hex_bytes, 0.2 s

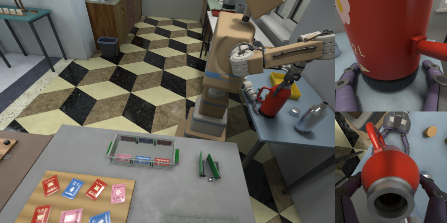R 712 588 795, 1 100 1, 87 -1 50, 99, tips 0 -59 146, 0 56 147. L 705 760 803, 35 19 -92, -94 0 -35, 124, tips 0 71 146, 0 -70 147. Base. Camera 1552, 4 71 71, 100 -6 0

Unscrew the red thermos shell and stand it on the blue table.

7FD80382C8027FD93D55180080080080080080080080080080080080002A800800800800800800800800800
